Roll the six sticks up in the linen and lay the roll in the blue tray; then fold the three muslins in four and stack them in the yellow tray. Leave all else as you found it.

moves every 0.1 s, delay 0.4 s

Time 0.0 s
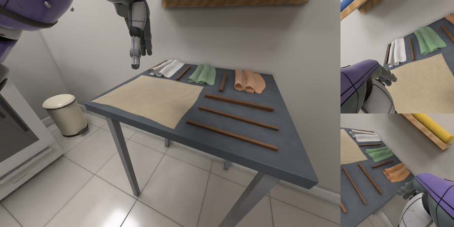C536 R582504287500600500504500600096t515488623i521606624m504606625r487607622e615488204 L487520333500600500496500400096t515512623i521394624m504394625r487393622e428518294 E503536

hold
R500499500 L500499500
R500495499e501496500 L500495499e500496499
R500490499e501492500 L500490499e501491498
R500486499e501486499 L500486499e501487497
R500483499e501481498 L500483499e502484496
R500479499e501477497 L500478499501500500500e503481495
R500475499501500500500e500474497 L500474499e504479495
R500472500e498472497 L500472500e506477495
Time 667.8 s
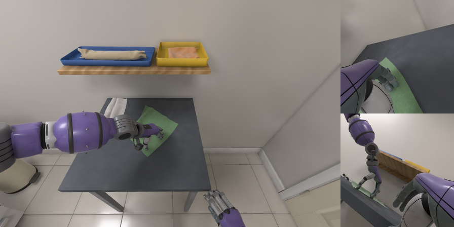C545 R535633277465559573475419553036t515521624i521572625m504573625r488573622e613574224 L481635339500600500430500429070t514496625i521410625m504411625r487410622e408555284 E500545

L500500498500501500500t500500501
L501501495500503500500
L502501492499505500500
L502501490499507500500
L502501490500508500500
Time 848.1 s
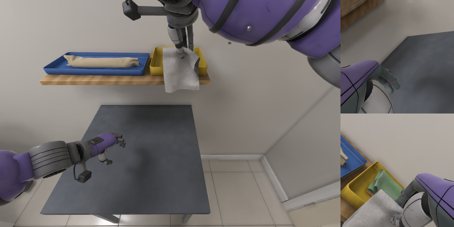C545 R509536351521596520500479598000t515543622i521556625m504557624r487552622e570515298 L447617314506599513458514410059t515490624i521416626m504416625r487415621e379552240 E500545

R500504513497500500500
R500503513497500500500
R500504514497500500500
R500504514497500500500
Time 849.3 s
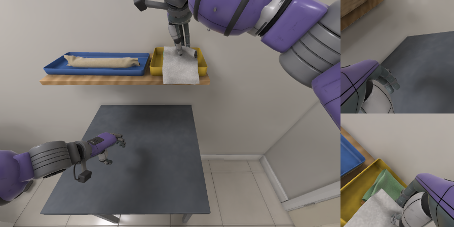C545 R509540367521598505500495600000t515543622i521556625m504557624r487552622e559516300 L447617314506599513458514410059t515490624i521416626m504416625r487415621e379552240 E500545

R500501507
hold
hold
hold
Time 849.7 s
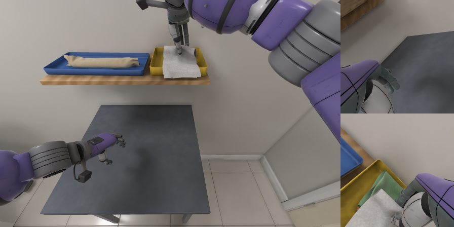C545 R509541372521598501500499600000t515543622i521556625m504557624r487552622e555515301 L447617314506599513458514410059t515490624i521416626m504416625r487415621e379552240 E500545

hold
hold
hold
R500500503
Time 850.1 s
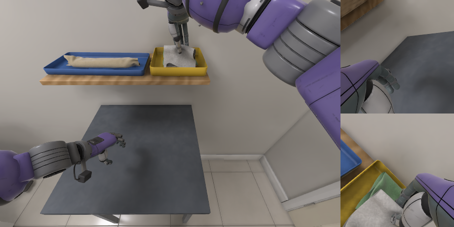C545 R509541374521598500500500600000t515543622i521556625m504557624r487552622e553515301 L447617314506599513458514410059t515490624i521416626m504416625r487415621e379552240 E500545

R500501506
R500501509
R500502511
R499502511
R500502512
R499502512
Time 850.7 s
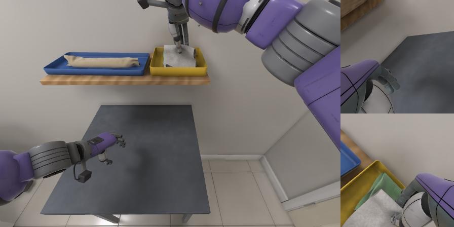C545 R509541375521598500500500600000t515543622i521556625m504557624r487552622e552515301 L447617314506599513458514410059t515490624i521416626m504416625r487415621e379552240 E500545

R500502512
R500502511
R500502511500500501500
R500503510
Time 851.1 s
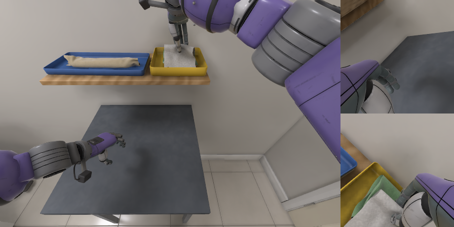C545 R509542380521598500500500600000t515543622i521556625m504557624r487552622e547515301 L447617314506599513458514410059t515490624i521416626m504416625r487415621e379552240 E500545

R500503509500500501500
R500503509501500501500
R500502510501500502500
R500502508
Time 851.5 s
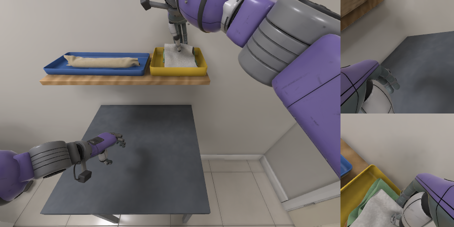C545 R509543385520598500500500600000t515543622i521556625m504557624r487552622e541515301 L447617314506599513458514410059t515490624i521416626m504416625r487415621e379552240 E500545

R500501505
R500501503
hold
hold
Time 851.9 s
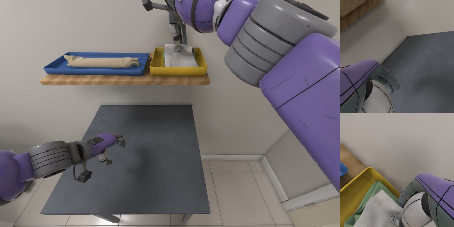C545 R509544389518598500500500600000t515543622i521556625m504557624r487552622e535514300 L447617314506599513458514410059t515490624i521416626m504416625r487415621e379552240 E500545

R500500500
hold
R500499499
R500497497
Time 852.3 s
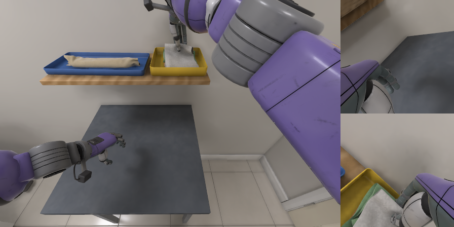C545 R510545390518598500500500600000t515543622i521556625m504557624r487552622e530513298 L447617314506599513458514410059t515490624i521416626m504416625r487415621e379552240 E500545

R500495496
R500494495e512495502
R500493494
R500493493500500499500
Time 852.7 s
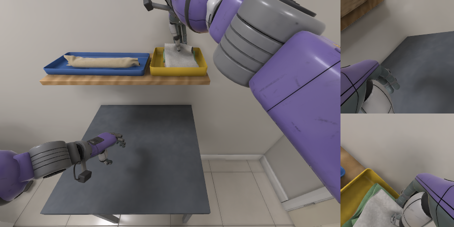C545 R509544390518598500500500600000t515543622i521556625m504557624r487552622e531513299 L447617314506599513458514410059t515490624i521416626m504416625r487415621e379552240 E500545

R500493493
R500492492500500499500
R500492491
R500493490501500499500
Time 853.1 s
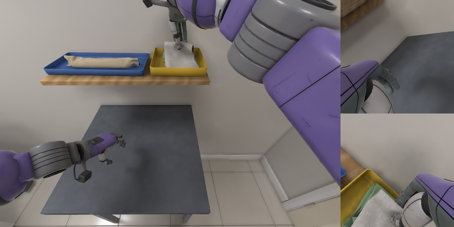C545 R509542388518598500500500600000t515543622i521556625m504557624r487552622e536512299 L447617315506599513458514410059t515490624i521416626m504416625r487415621e379552240 E500545

R501492490
R500492490501500500500
R500492490501500500500
R500493490
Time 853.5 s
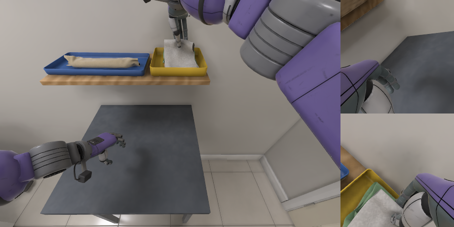C545 R509539384519598501500499600000t515543622i521556625m504557624r487552622e541511300 L447618315506599513458514410059t515490624i521416626m504416625r487415621e379552240 E500545

R500493489501500499500
R500493489
R500494489501500500500
R500495488501500500500
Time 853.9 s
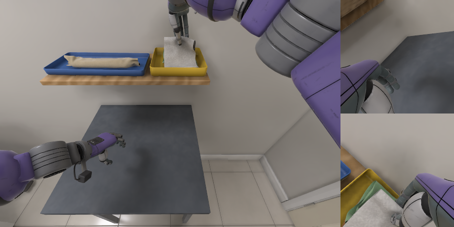C545 R509536380520598503500497600000t515543622i521556625m504557624r487552622e547510300 L447618315506599513458514410059t515490624i521416626m504416625r487415621e379552240 E500545

R500496488502500500500e511496499
R500496488e511495498
R500496488501500500500 Le499497502
R501496488501500500500
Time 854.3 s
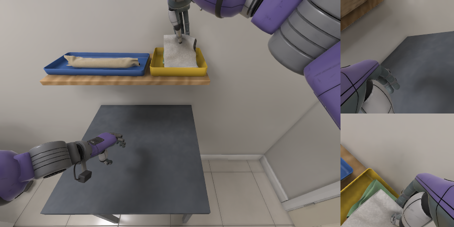C545 R509533376521598505500495600000t515543622i521556625m504557624r487552622e552510300 L447617315506599513458514410059t515490624i521416626m504416625r487415621e379552240 E500545

R500496490501500500500
R500498493501500500500
hold
hold
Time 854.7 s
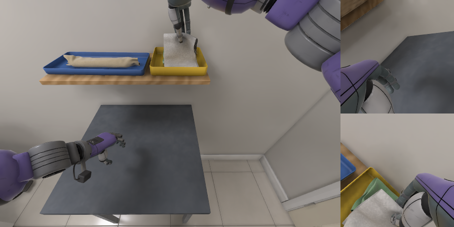C545 R509531370521598507500493600000t515543622i521556625m504557624r487552622e557508299 L447617314506599513458514410059t515490624i521416626m504416625r487415621e379551240 E500545

R500500500
hold
hold
R500499501
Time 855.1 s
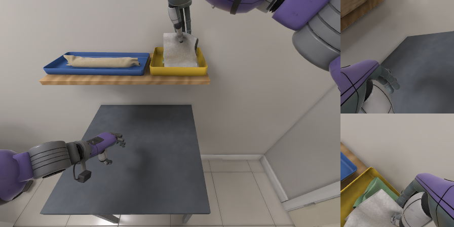C545 R509530368521597509500491600000t515543622i521556625m504557624r487552622e559507298 L447617314506599513458514410059t515490624i521416626m504416625r487415621e379551240 E500545

R500498502
R499496503499500500500
R499495504
R499496505499500500500
R500497506499500500500
R500499508499500500500
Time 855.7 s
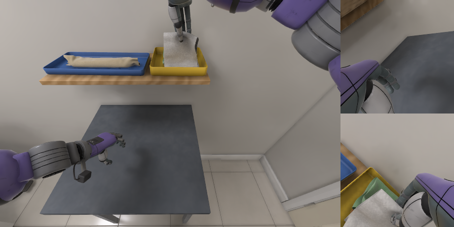C545 R509530368521597508500491600000t515543622i521556625m504557624r487552622e559507298 L447617314506599513458514410059t515490624i521416626m504416625r487415621e379551240 E500545

R500500509499500500500
R499501509499500500500
R499501509499500500500
R500501509499500500500
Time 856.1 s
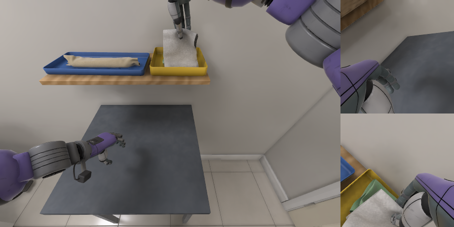C545 R509528370521598507500493600000t515543622i521556625m504557624r487552622e556506298 L447617314506599513458514410059t515490624i521416626m504416625r487415621e379551240 E500545

R500500509
R499500507
R500500505500500500500
R500500503
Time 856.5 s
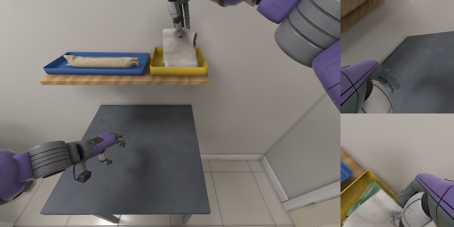C545 R509528374521598505500495600000t515543622i521556625m504557624r487552622e552506299 L447617314506599513458514410059t515490624i521416626m504416625r487415621e379551240 E500545

hold
R500500500500500500500
R500500500
hold
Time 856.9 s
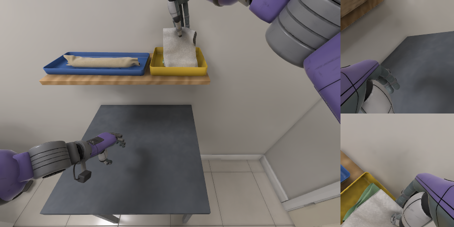C545 R509528377521598504500496600000t515543622i521556625m504557624r487552622e548506299 L447617314506599513458514410059t515490624i521416626m504416625r487415621e379551240 E500545

hold
R500501502
R500503504
R500505506
R500506508
R500506509
R500506509
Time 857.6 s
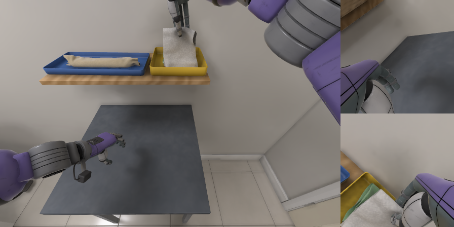C545 R509528377521598504500496600000t515543622i521556625m504557624r487552622e548506299 L447617314506599513458514410059t515490624i521416626m504416625r487415621e379551240 E500545

R500506509
R500507509
R500508509
R500509509500500501500
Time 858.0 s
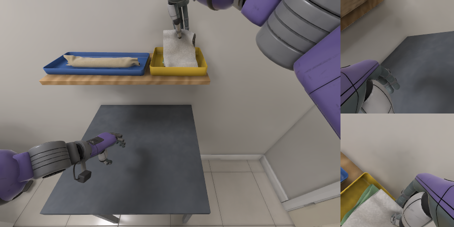C545 R509531380521598504500496600000t515543622i521556625m504557624r487552622e545507299 L447617314506599513458514410059t515490624i521416626m504416625r487415621e379551240 E500545

R500509509
R500509508500500501500
R499509507
R500509507500500501500
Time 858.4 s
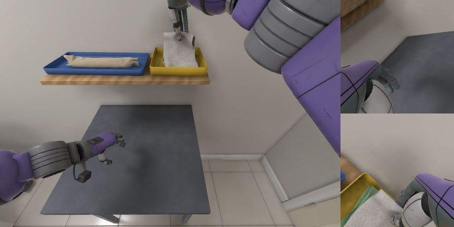C545 R509533384521598504500496600000t515543622i521556625m504557624r487552622e541509299 L447617314506599513458514410059t515490624i521416626m504416625r487415621e379551240 E500545

R500509506
R500510505
R500510505501500501500
R500510505
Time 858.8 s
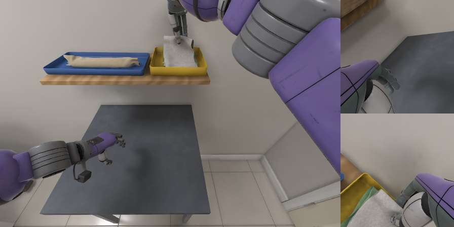C545 R509537388519598503500497600000t515543622i521556625m504557624r487552622e537510299 L447617314506599513458514410059t515490624i521416626m504416625r487415621e379551240 E500545

R500507504
R500506503
hold
hold
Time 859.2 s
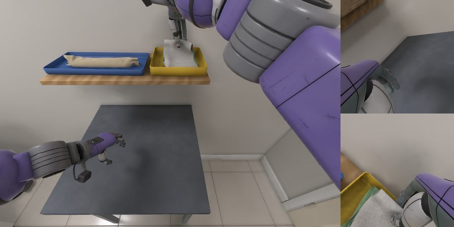C545 R509541390518598504500496600000t515543622i521556625m504557624r487552622e535512299 L447617314506599513458514410059t515490624i521416626m504416625r487415621e379551240 E500545

hold
hold
R500500502t502513495i500489496m500496499r500501500
R500501503501500501500t501503499i500497498m500501500r500506500
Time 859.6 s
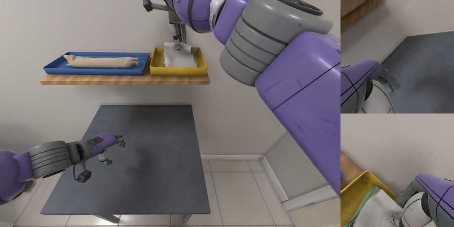C545 R509544391518598504500496600000t515543622i521556625m504557624r487552622e533514299 L447617314506599513458514410059t515490624i521416626m504416625r487415621e379551240 E500545

R499501502502500501500t500491502i500505500m500506501r500507499
R500501502502500500500t499487502i499508500m500507500r500508499 L500500500
R500500501502500500500t499485502i500508501m500506500r500508500
R499500501t500492501i500504501m500503500
R500500501501500500500t500498500
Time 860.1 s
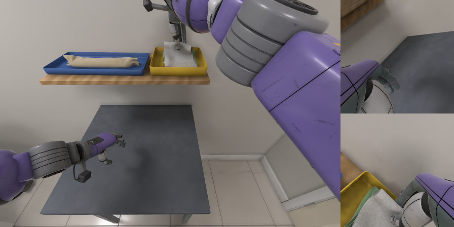C545 R509544392517598505500495600000t516543622i522557625m504557625r487554622e532513299 L447617314506599513458514410059t515490624i521416626m504416625r487415621e379551240 E500545

R500499502502500500500
R501496502502500501500t500501500
R501493502502500502500
R500491503503500503500
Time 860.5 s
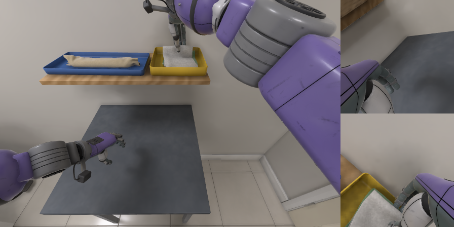C545 R509544392517598507500493600021t515529624i521565626m504565625r487564621e535514300 L447617314506599513458514410059t515490624i521416626m504416625r487415621e379551240 E500545

R500491503503500504500
R501491503502499504500
R501491502502499503500
R501488498503499504500
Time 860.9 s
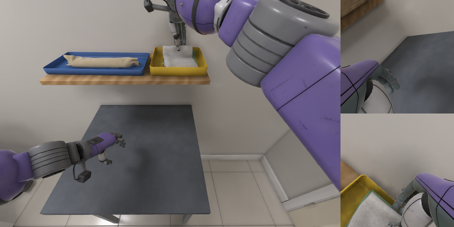C545 R509543393516598510500490600020t515529624i521565626m504565625r487565621e537514300 L447617314506599513458514410059t515490624i521416626m504416625r487415621e379551240 E500545

R501484494505499506500e531495502
R502482492505499508500
R502483490504498508500
R504487487503497508500
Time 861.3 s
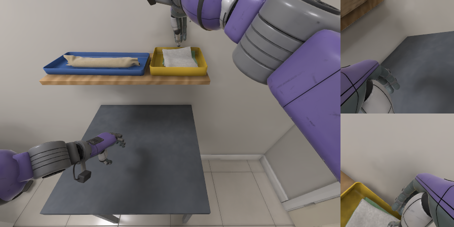C545 R509539395511599513500487599020t515529624i521565626m504565625r487565621e539513300 L447617314506599513458514410059t515490624i521416626m504416625r487415621e379551240 E500545

R507486483502496508500
R510488480502494508500
R511488480502494508500
R510488480501494508500
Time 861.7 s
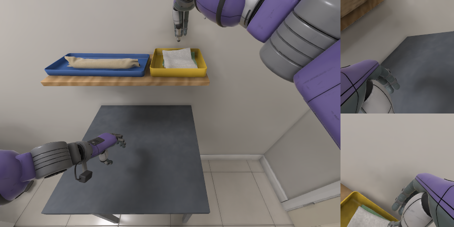C545 R508538395501598520499480598020t515529624i521565626m504565625r487565621e551518303 L446623317506599513458514410059t515490624i521416626m504416625r487415621e378556243 E500545

R509489481501494507500
R506493488501496505500
hold
R499500500
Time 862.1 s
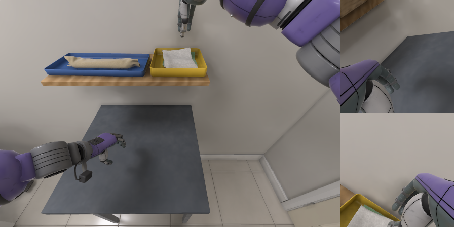C545 R511532387489596524495475597020t515529624i521565626m504565625r487565621e567520301 L447623317506599513458514410059t515490624i521416626m504416625r487415621e378556243 E500545

hold
hold
hold
R506501492t500497500i500503499m500503500r500503500e512498495 L499499499
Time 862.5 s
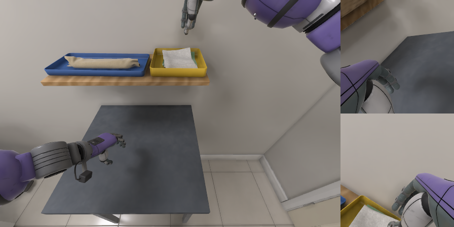C545 R513529382480595525491473596020t515529624i521565626m504565625r487565621e575522299 L446623317506599513458514410059t515490624i521416626m504416625r487415621e378556243 E500545

R512502482 L497498498500499500500t500503500i500497500m500498500r500498500
R521502471500499500500t500492500i500508500m500507500r500508500 L496496496t500504500m500497500r500497500
R525499463500498500500t500497500i500502500m500502500r500503500 L496493496500499500500t500503500m500498500
R527504460499498500500t500493500i500506500m500506500r500506500 L495495495500499500500t500504500i500497500m500496500r500496500
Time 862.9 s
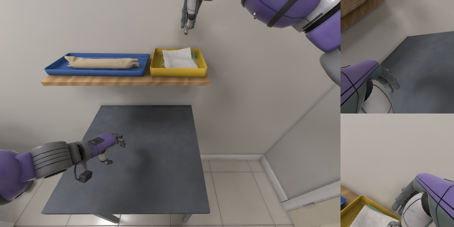C545 R513529382480595524491474596020t515529624i521565626m504565625r487565621e575522299 L446623317506599513458514410059t515490624i521416626m504416625r487415621e378556243 E500545

R527504460499498500500t500498500i500502500m500502500r500502500 L494495495
R528503460499498500500t500493500i500507500m500507500r500507500 L494495495501499500500t501504500i500496500m500495500r500496500
R528504459499498500500t500498500i500502500m500502500r500502500e535505470 L494495495501498500500m500497500
R529508461499498499500t500493500i500506500m500507500r500506500e534505467 L494495495t500504500i500495500m500496500r501496500
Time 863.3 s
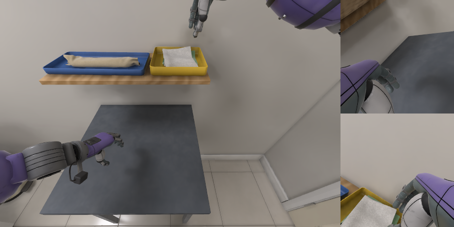C545 R522524368480595525491473596032t515523624i521571625m504570625r487571621e588517291 L446615313506599513459514410065t515493624i521413626m504413625r487413621e378548239 E500545

R529512464499498498500t500498500i500502500m500502500r500502500e531506466 L494495495500499500500i500497500
R528520469498497497500t500493500i500507500m500507500r500507500 L494495495500499500500t500505500i500496500m500496500r500496500
R528526472498498496500t500498500i500502500m500502500r500502500 L494495495
R529529473498498495500t501493500i500506500m500506500r500506500 L494495495500499499500t500504500i500496500m500496500r500496500
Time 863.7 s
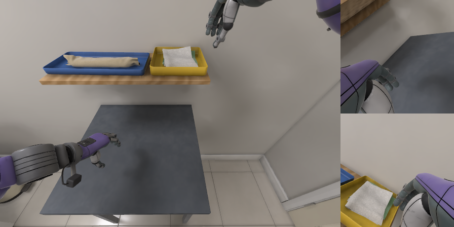C545 R533525351480595524488473596043t515518624i521576625m504576625r487577621e603520279 L443613311506599514460515409074t515497625i521409626m504408625r487408621e376544236 E500545

R529529473499498495500t501498500i500502500m500501500r500502500 L494495495500498499500t500503500m500497500
R528529473499498495500t500493500i500507500m500506500r500507500 L494494496t500504500i500496500m500496500r500496500
R529530473499498495500t500498500i500502500m500502500r500502500 L494494496501499500500m500497500r500497500
R529529474499498495500t500493500i500506500m500507500r500506500 L494495495501499500500t500503499i500497499m500496500r500496500
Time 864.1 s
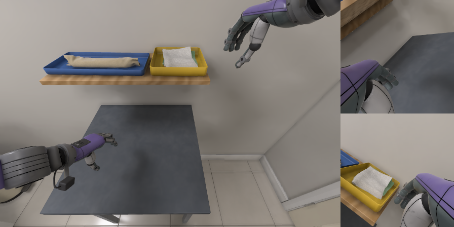C545 R543532339482596523485474595053t514513624i521581625m504581625r487581621e615524265 L441611309506599514462516409082t515502624i521405626m504405625r488404622e375540234 E500545

R527527475499498495500t500498500i500502500m500502500r500502500 L494496494t500502499i500497499m500496500r500496500
R523524478499499496500t500493500i500507500m500507500r500507500 L494495495500499500500t500505499i500495499m500495500r500495500
R517518484499499497500t500489500i500511500m500511500r500510500 L494495495500498500500
R509509493t500485499i500514499m500515500r500512500 L495496496
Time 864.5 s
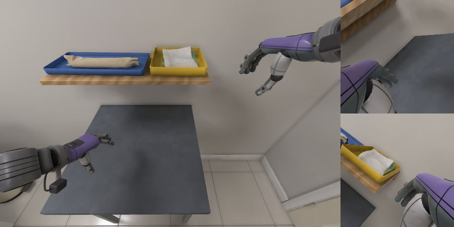C545 R557546326489597522480476595064t515507624i521587625m504586625r487587622e623528247 L438609307506599515464517408093t515507624i521399626m504400625r488399622e374536232 E500545

Rt500489499i500511499m500512500r500512500 L496497498
R500500500t500494499i500505499r500507500
hold
hold
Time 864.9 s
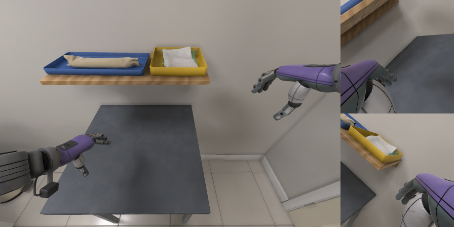C545 R567555317494598521477478595081t515499625i521595626m504594625r487595622e627527230 L436607305506599516466517408096t515512623i521395624m504394625r487394622e374531229 E500545

hold
hold
hold
hold
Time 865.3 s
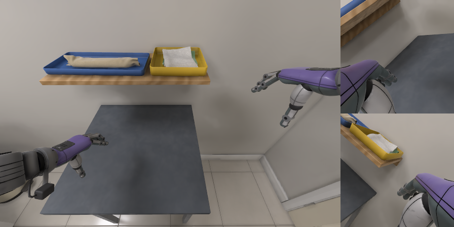C545 R567556317495598521476479595096t515488623i521604625m504606626r487606622e627527229 L435606304506599516466517408096t515513623i521396625m504394625r487393622e374529228 E500545

hold
hold
hold
hold
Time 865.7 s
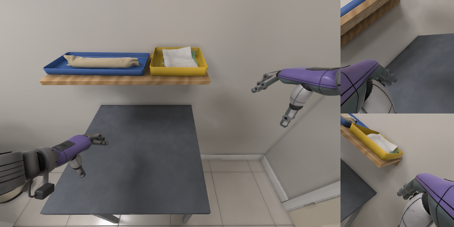C545 R567556317495598520477479595096t515488623i521604625m504606626r487606622e627527229 L435606305506599516466517408096t515513623i521396625m504394625r487393622e374529228 E500545

hold
hold
hold
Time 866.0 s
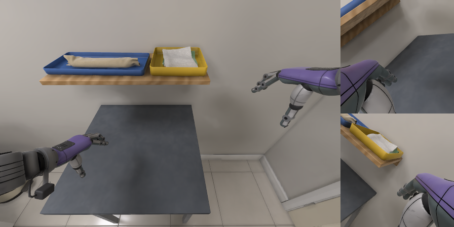C545 R567556317495598520477479595096t515488623i521604625m504606626r487606622e627527229 L435606305506599516466517408096t515513623i521396625m504394625r487393622e374529228 E500545

hold
hold
hold
hold
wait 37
done
